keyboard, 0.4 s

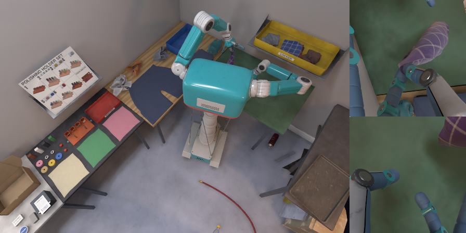R 507 1362 1010, -33 94 10, 31 1 95, 31, tips 0 -22 123, 96 0 109, 0 22 123, -96 0 109. L 366 1146 1140, 41 91 -9, -26 3 -96, 0, tips 0 1 124, 83 0 119, 0 -6 127, -85 0 117. Base. Camera 2350, -7 89 45, 100 8 0

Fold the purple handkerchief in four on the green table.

R> x1
